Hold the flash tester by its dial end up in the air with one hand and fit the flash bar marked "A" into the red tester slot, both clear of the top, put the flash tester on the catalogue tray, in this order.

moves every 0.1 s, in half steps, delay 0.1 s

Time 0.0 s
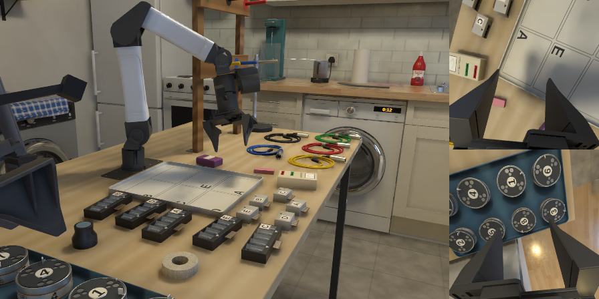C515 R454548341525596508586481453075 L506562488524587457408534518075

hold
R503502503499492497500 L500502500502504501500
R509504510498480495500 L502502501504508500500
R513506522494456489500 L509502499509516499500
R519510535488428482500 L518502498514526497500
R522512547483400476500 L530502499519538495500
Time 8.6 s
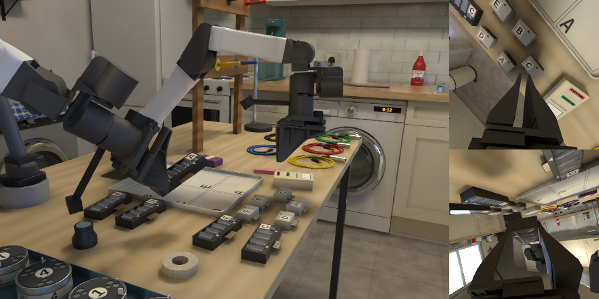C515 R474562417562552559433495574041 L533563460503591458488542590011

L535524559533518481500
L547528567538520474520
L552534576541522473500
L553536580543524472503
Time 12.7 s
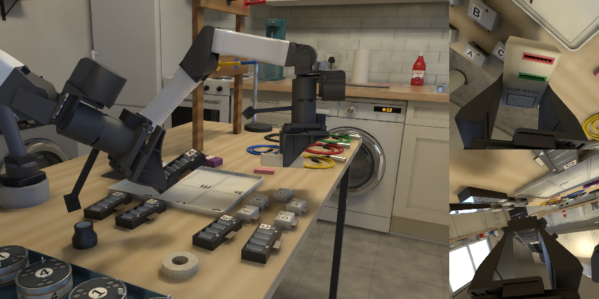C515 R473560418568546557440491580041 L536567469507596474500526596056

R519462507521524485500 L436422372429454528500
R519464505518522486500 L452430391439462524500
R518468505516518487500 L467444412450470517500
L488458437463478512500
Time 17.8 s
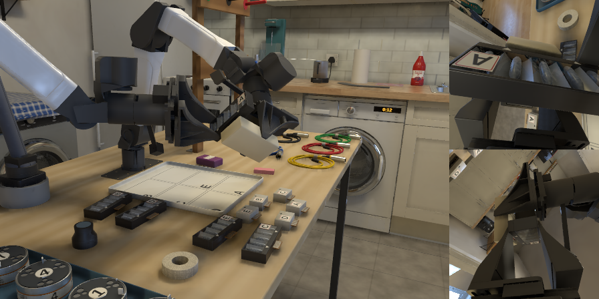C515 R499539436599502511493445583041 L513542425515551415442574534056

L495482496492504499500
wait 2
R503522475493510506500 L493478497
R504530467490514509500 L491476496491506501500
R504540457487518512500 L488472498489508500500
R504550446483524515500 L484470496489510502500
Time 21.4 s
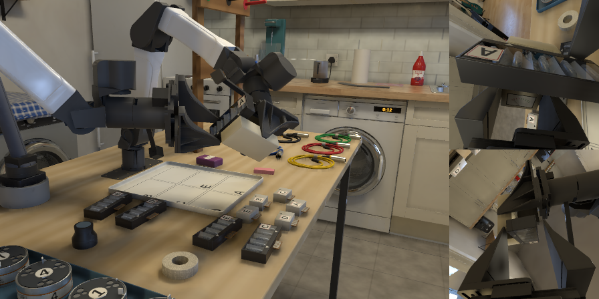C515 R498539435599500513489445583058 L513542425515551415442574534056

R500492500 L501490498496502499500
R494494498501502498500 L500496500498502499500
R489496496 L502502501502504501500
R478502491497504501500 L504504501
R468506483496502505500 L509504504
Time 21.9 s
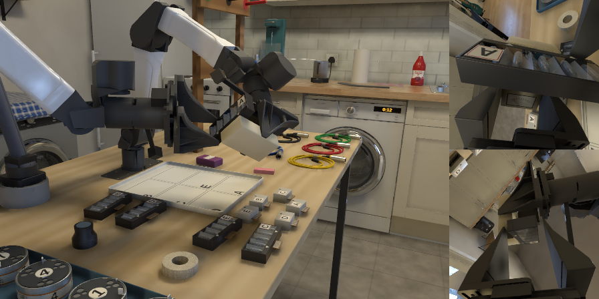C515 R498540435599501513490445583058 L513542425515551415442574534056

R461506474493498508500 L513508511506504500500
R458506460489494511500 L515512521511504498500
R454510446483488517500 L510518536521508495500
R454516435479484522500 L499528553530514494500
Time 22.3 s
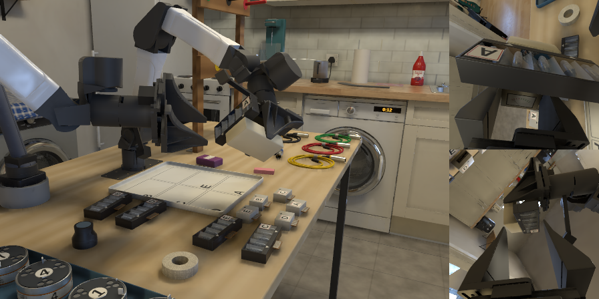C515 R493539432599502513491446584058 L516543426515553417442573536056

R454522431473482526500 L486540574543520495500
R451530434471478530500 L471550592553524495500
R451538438468476533500 L456560603560528495500
R451542444467476535500 L442566606564530495500
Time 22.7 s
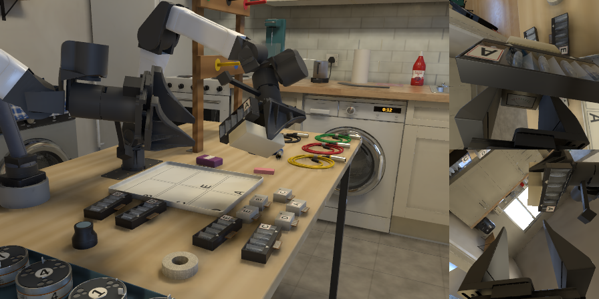C515 R487537419598511517490453588058 L518546436513566426449569552056

R449544450467474536500 L433574601566532496500
R448546452467474536500 L427578594566534496500
R448542452469474535500 L426580585565532493500
R446542451469474535500 L426584581563530492500
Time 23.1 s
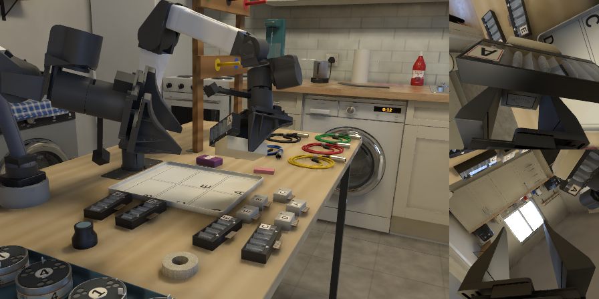C515 R483539410594525522488464592058 L510556448507584447459551576056

R446542451469474535500 L434584575561528487500
R444540450469474535500 L447580570558526484500
R444540450469474535500 L456576564555526480500
R442538450469474535500 L462572560552524482500
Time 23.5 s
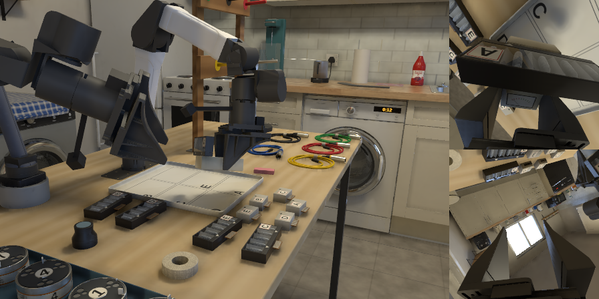C515 R478542401589539525485474595058 L499568457504596471472528592056

R442538450469474535500 L469564552545520483500
R442538452471474536500 L481554544538516485500
R446536458474476533500 L490544531527510487500
R451532466478478528500 L498538521517506489500
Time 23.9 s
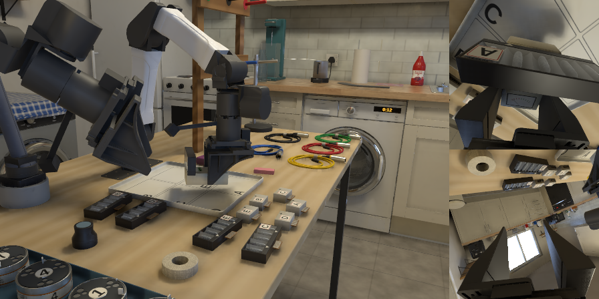C515 R473545394582552525481483597058 L492577463506599490482510598056

R460528476484482524500 L504532512509504493500
R469522486 L507528505
L508524501
L507520498
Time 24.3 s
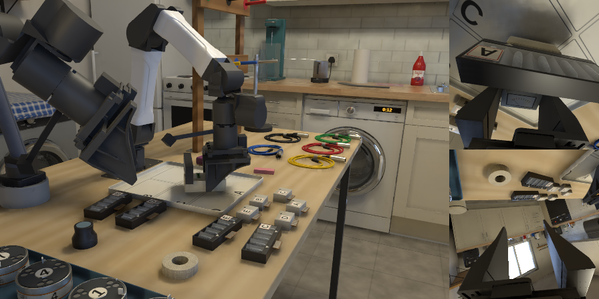C515 R468548389573563526475490596058 L491583466509600498485503599056

L505516498
hold
L505510498
hold
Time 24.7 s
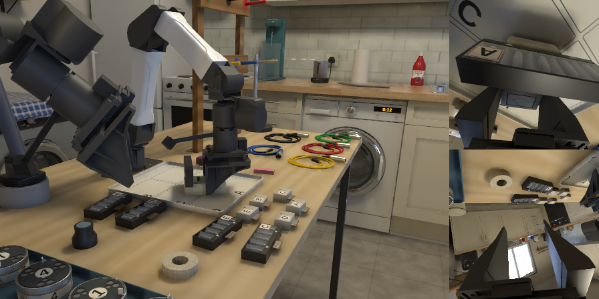C515 R467548389572564526474490596058 L491584466509600497485504599056

hold
L508504501501500496510
L510502502500500494500
L511500500
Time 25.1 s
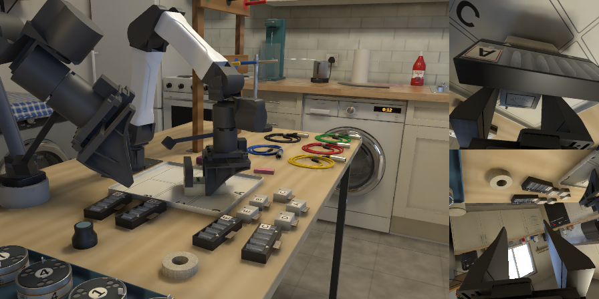C515 R467548389572564526474490596058 L491584466508600497485504599064

L511498500
L507490503501500496500
L504480506
L500462504500502500500
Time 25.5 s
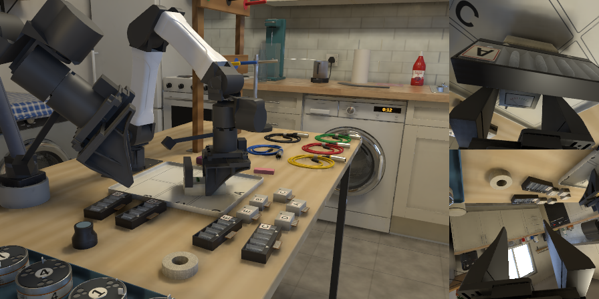C515 R467548389572564526474490596058 L492584466509600497485504599066

L497446503
L496430505503500499500
L496420511506498496500
L497408518508496486500
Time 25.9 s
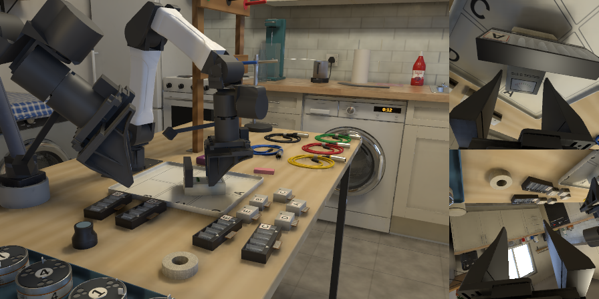C515 R467548389572564526474490596058 L493576465512599495486506599066

L500400528511494478500
L500398532511494472500
L502404533512494470500
L503424531513494473500
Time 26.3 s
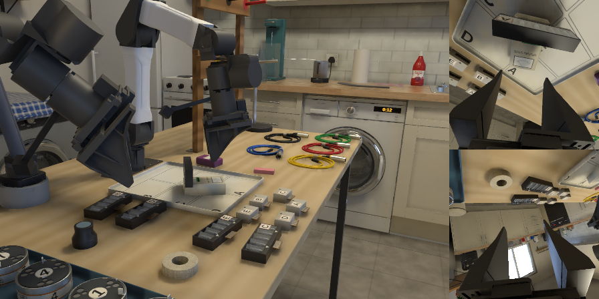C515 R467548389572564526474490596058 L494561466524597496485507599066

L503444527512496479500
hold
L501482515
hold
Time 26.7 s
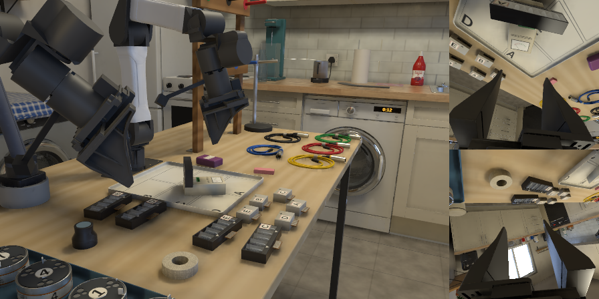C515 R467548389572564526474490596058 L495553469534594500485505599066

hold
L498498506
hold
hold
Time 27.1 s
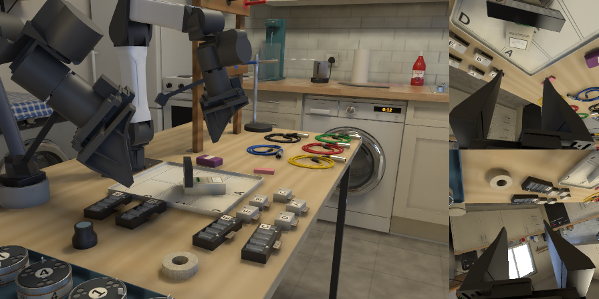C515 R467548389572564526474490596058 L495552470534594501485504599066

hold
hold
hold
hold
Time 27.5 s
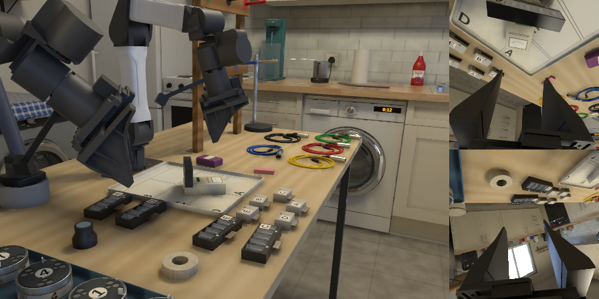C515 R467548389572564526474490596058 L495552470534594501485504599066

hold
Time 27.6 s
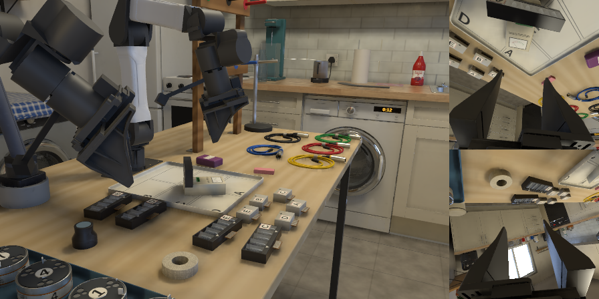C515 R467548389572564526474490596058 L495552470534594501485504599066

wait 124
R497504501499498502500
done
